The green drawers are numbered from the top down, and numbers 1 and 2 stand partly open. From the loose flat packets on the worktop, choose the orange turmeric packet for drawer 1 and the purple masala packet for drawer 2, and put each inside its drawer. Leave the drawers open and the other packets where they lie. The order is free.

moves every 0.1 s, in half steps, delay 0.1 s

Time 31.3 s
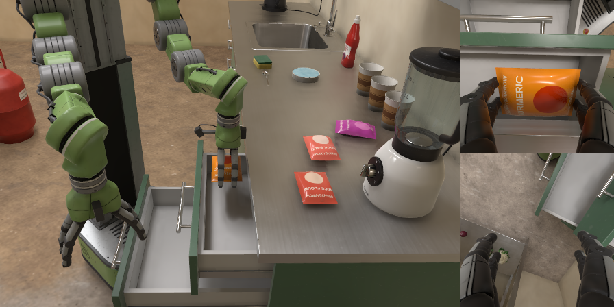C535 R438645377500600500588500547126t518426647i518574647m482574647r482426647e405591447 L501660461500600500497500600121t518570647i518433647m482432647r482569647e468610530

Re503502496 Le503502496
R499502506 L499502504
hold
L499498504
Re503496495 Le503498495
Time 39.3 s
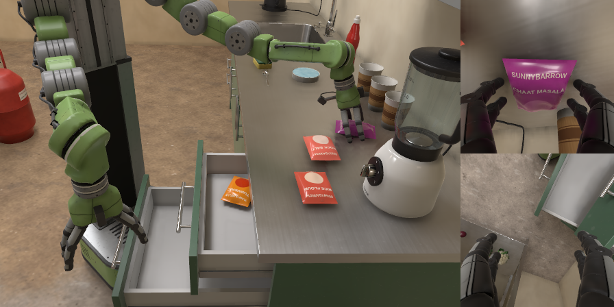C535 R438648377500600500588500547126t518426647i518574647m482574647r482426647e405595447 L604648503539591489527500596110t518565647i518438646m482439647r482561647e511591547

Lt500497501i500513501m500511501r500489501
Lt500497501m500510501r500490501
Lt500497500m500506500
Lt500496500i500509501m500505500r500494500
L495502505t500496499i500509500m500505499r500494499
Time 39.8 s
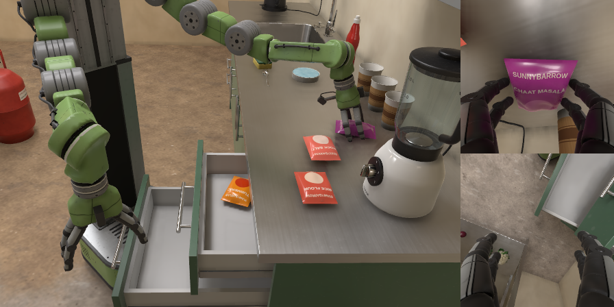C535 R438648377500600500588500547126t518426647i518574647m482574647r482426647e405595447 L604648503539591489527500596096t518559648i518447647m482451648r482550648e511592547

L488502508t500495500i500510500m500506499r500493499
L479502514t500495500i500510500m500507500r500493500
L465502521t500494500i500509500m500508500r500492500
L454502525
L450502526
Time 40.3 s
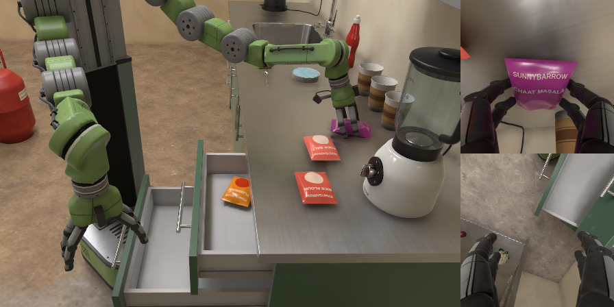C535 R439648377500600500588500547126t518426647i518574647m482574647r482426647e405595447 L600648506540591489527500596079t518551647i518456647m482456647r482546647e508598549

L450502526
L450502526
L450502524
L454502523
L459502520
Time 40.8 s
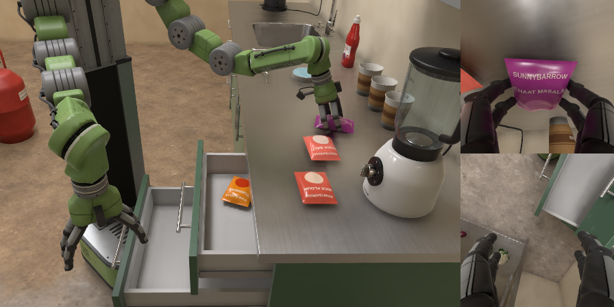C535 R438648377500600500588500547126t518426647i518574647m482574647r482426647e405595447 L587648512540591489527500596079t518551647i518456647m482456647r482546647e498612554

L470502516
L481502510
hold
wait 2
Lt500499500i500503500m500503500r500496500
Lt500499500i500500501m500500501r500499500
